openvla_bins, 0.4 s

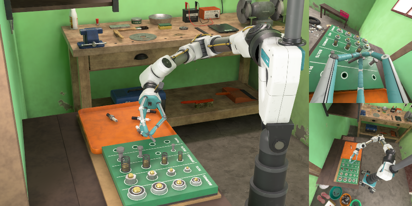R -22 104 1478, -3 71 -70, -100 -4 1, 8, tips 0 -9 199, 9 5 199, -9 6 199. Base. Camera 825, -1 -91 -41

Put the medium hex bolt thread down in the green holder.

143 134 122 99 97 167 0 128 128 128 128 128 128 128 128 128 128 128 128
